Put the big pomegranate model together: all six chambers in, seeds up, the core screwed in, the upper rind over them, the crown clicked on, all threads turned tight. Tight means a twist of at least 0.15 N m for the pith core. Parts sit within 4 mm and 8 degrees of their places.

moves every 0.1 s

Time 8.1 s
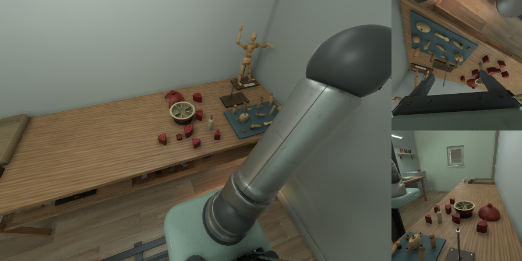C553 R607611377467586540434509425110e558530303

R500500500500500500460
R498499500500499499460
R496499499501498499461
R488500498502494497500
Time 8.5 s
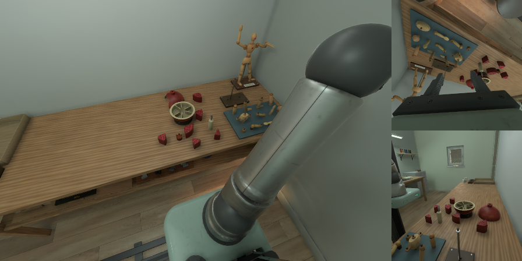C553 R605611376467586540436511424066e557529302

R480502497503489493500
R473504496504486491500
R471506495505485491500
R471508495505485492500
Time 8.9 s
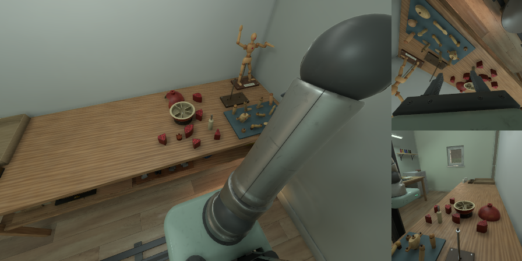C553 R593613375470587539456524413066e550525297

R471508495505484492500
R471508496504484491500
R471509496504485491500
R471510496504485491500
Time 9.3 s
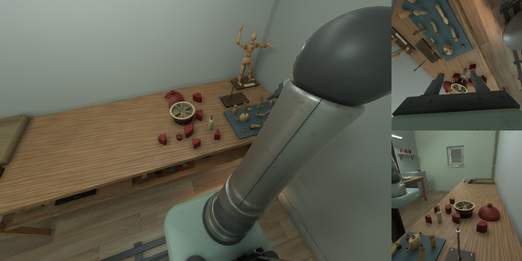C553 R580617373473588538482534408066e544522291

R472510495504484491500
R472510495504484492500
R472510496504484492500
R471510496503484492500
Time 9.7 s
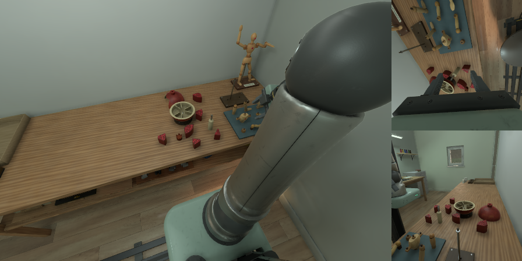C553 R567621371475589537510541409066e539521286

R471510496503484492500
R472511495503485491500
R472511495503484491500
R472512496503484492500
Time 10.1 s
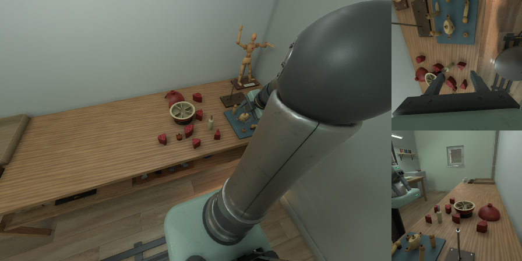C553 R555626369478591536538542417066e535520283

R473512497503484492500
R472512496503484492500
R472512496503484492500
R473513496503484492500
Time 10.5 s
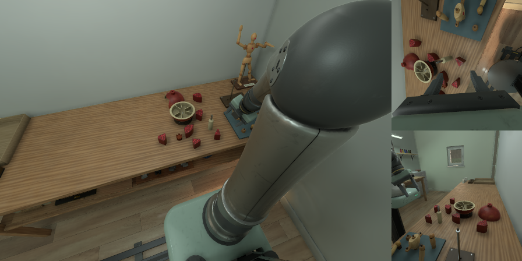C553 R542632367481592535562539432066e532519281

R473513496503484492500
R473513496502484492500
R473514496502484492500
R473515497502484492500
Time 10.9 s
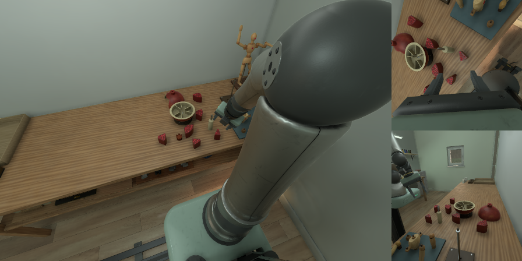C553 R530638365484593534581532451066e531519282

R474515497502483492500
R474516497502483493500
R475516497502484493500
R475517497502484492500
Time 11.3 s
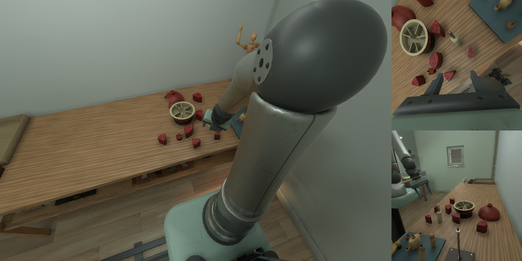C553 R519645364487593533594522475066e530520287

R475518497501483492500
R476519497501483492500
R478520498502484493500
R479522498501484493500
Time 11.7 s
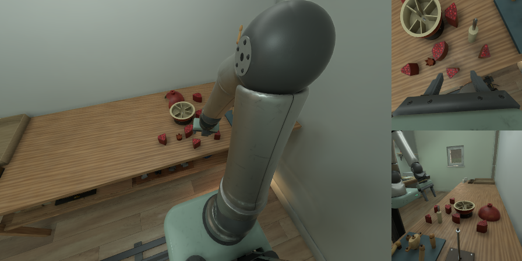C553 R508654363489594532599511501066e526522296

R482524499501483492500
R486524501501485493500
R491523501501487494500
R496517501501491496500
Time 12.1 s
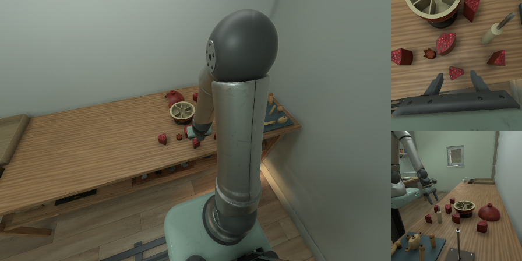C553 R503665363492595531597501523066e518527307

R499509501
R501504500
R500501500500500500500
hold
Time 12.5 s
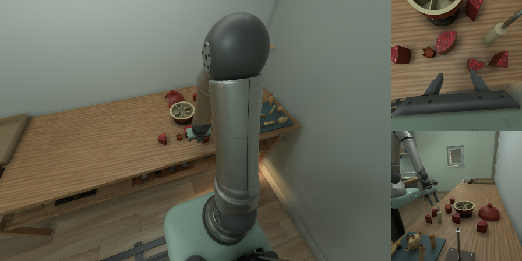C553 R503666363492595532597500524066e516528309

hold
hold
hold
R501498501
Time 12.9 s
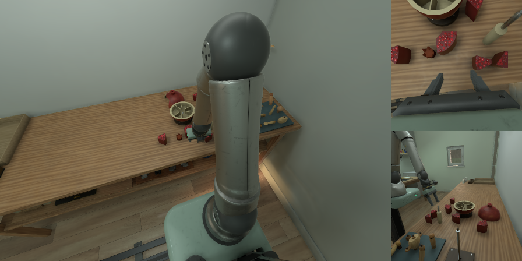C553 R503666363492595532597500524066e516528309

R503497502501500500500
R510496506504500501500
R518496510506500502500
R523499513507500502500
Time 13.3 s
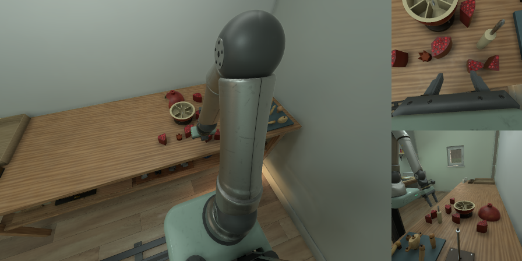C553 R509665367490592538597500524066e521527309

R524502514508499502500
R518506511506499502500
R511508507504500501500
R504507504
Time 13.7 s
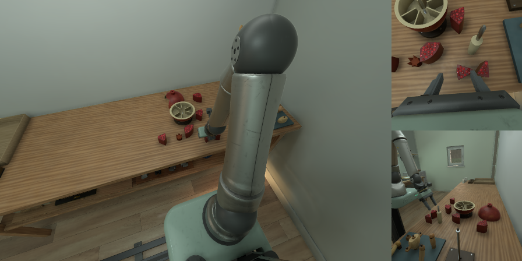C553 R515667371488589545597500525066e529530314

R501504502501500500500
R500502501
hold
hold
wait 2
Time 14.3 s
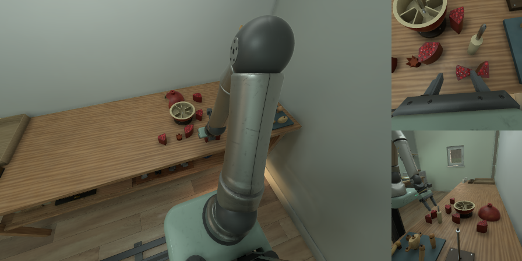C553 R515668371488588546597500525066e529531316

R500499500500504499496
R501499500499508499500
R501499501499512498500
R501500502500516497500
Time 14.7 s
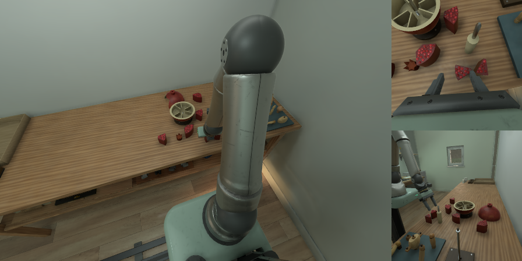C553 R516668371495589546599499514062e522530315

R500500502500517497500
R501499502501517497500
R501499502502517497500
R500500501502517497500
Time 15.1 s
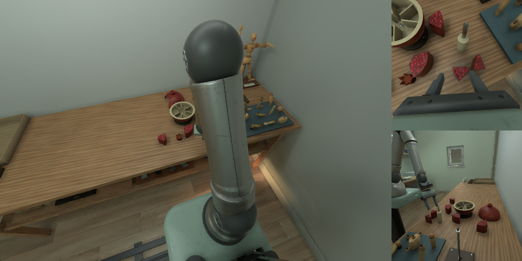C553 R516668372511588546599494488062e506532312

R501500501503517497500
R501500501504517496500
R500500501504516496500
R500500502505516497500
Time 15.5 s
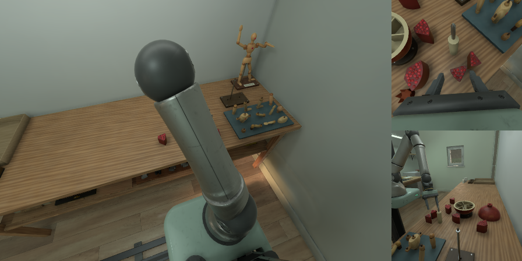C553 R517668373527585546592491462062e486537307

R501500502506516497500
R500501501506516497500
R500500501507516497500e429554467
R500499502508515497500e433565464
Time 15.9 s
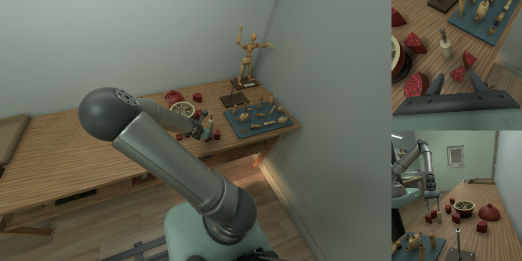C553 R517668374542579545580492440062e458555296

R500499502508514496500e443571464
R500500502509514496500
R502501501509513497500
R502502501507510498500
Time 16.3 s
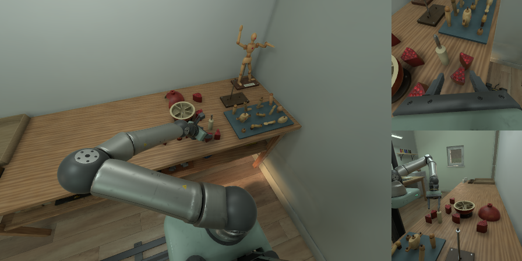C553 R517667374555571545565498424062e439584283

R502503501504506498500
R501503500
R501502500500501500500
hold
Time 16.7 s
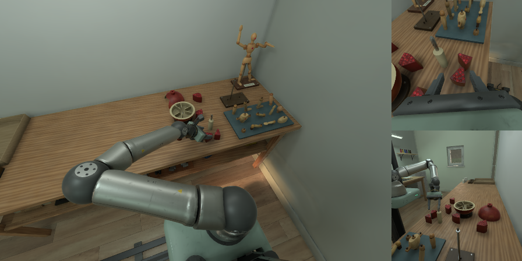C553 R517668375559568544560500420062e436592280

hold
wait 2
R501501500
R501503500
R501505501
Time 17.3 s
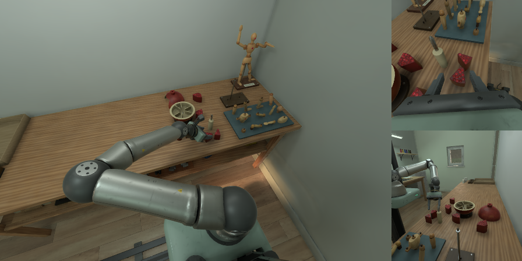C553 R518669375559568544560500420062e436592281

R502506501
R502505501
R501505501
R501506501
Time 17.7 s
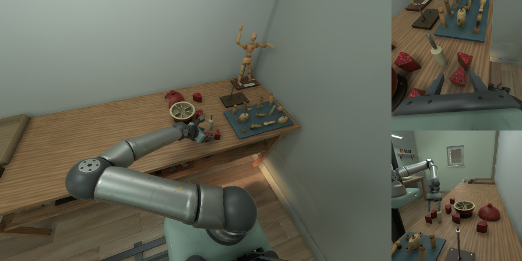C553 R518671375559568544560500420062e436592283

R502505501
R502505501
R501505501e499503502
R500504501
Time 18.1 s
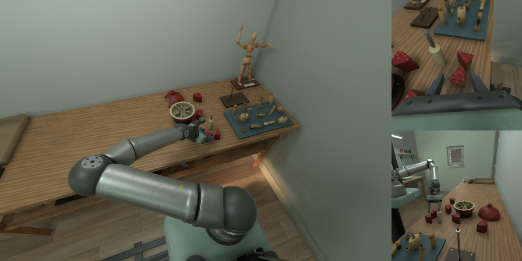C553 R519674376559568544560500420062e436593285

R500502500
hold
hold
R500500500500500500460
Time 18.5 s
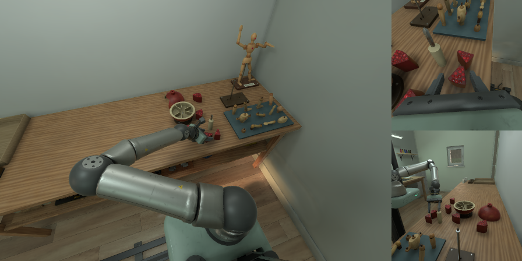C553 R519674376559568544560500420062e436594285

R500500500500500500460
R500500500500500500460
R500500500500500500490
R500500500500500500490
R500500500500500500490
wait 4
R500497500
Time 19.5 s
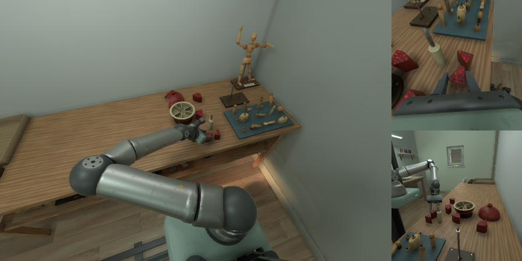C553 R519674376559568544560500420040e436594285

R499492501500498500500
R496481503500493500500
R493470506500489500500
R485466512500485500500
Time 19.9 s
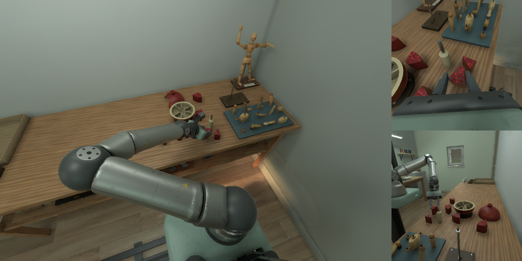C553 R516664378552568551570500428040e440580285

R477468517500483500500
R471473521500482500500
R466477525501481500500
R463482526501481500500
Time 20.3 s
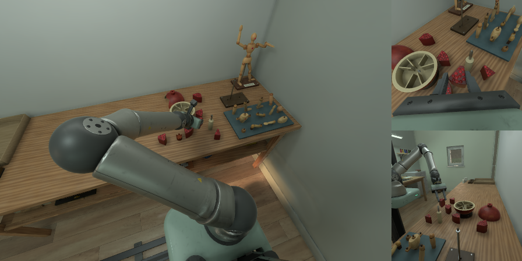C553 R503653388536568564587500451040e453557285

R462486527500482500500
R461491527500482500500
R461494526500481500500
R462496525500481501500
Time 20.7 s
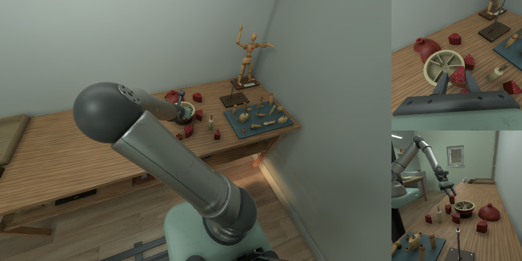C553 R485649399517568571597499477040e466545293

R463500524500483501500
R471505519500487501500
R480508512500490500500
R491508506500494500500
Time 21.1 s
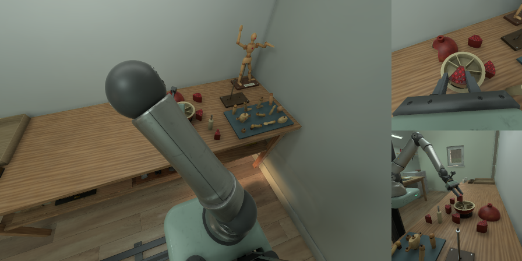C553 R474651407504568573600499496040e475542304

R497506501
R500503499
hold
hold
hold
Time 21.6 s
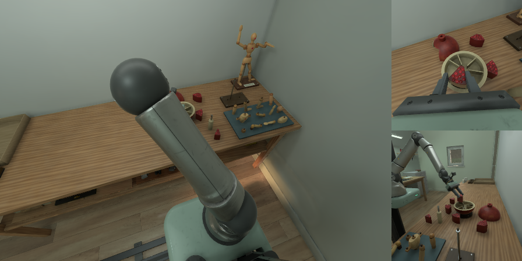C553 R474652407503568573600500496040e477542306

hold
R500501500
R500503500499500500500
R500506501
R500509501499501500500
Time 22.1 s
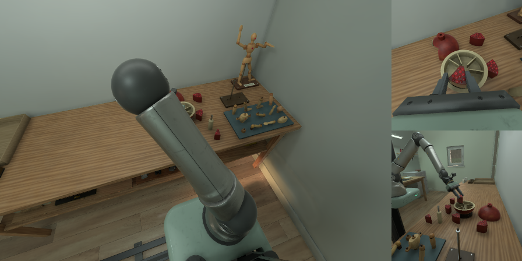C553 R474654407503569573600500496040e476543307

R500510500
R500509500
R501510500
R500510500
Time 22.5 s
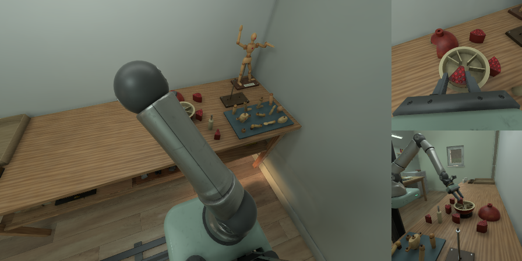C553 R474659407504569572600500495040e476545310

R500510500
R500509500
R500507500
R500504500
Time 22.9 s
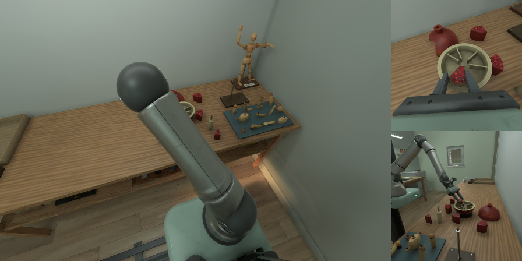C553 R474662407504569572600500495040e475547313

hold
hold
R500501499500500500510
R500501499500500500507
hold
